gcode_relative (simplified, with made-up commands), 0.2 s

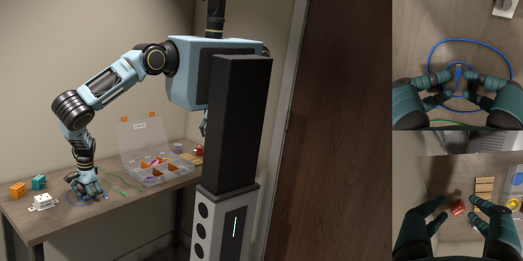R 360 -290 897, 0 0 -100, -10 99 0, 40, tips 19 -28 131, 19 28 131, -19 28 131, -19 -28 131. L 281 373 754, 0 0 -100, 96 29 -1, 16, tips 19 16 109, 19 -16 109, -19 -16 109, -19 16 109. Base. Camera -864 750 1465, 75 -58 -33, -59 -80 8

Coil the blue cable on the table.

T1 G91 G1 X0.0 Y0.0 Z0.0 A0.0 B0.0 C0.0 S39.9
T2 G91 G1 X0.0 Y0.0 Z0.0 A0.0 B0.0 C0.0 S7.8
T2 M100 (thumb) 0.0 -3.5 0.0
T2 M100 (index) 0.0 3.0 0.0
T2 M100 (middle) 0.0 3.1 -0.2
T2 M100 (ring) 0.0 -3.0 0.0
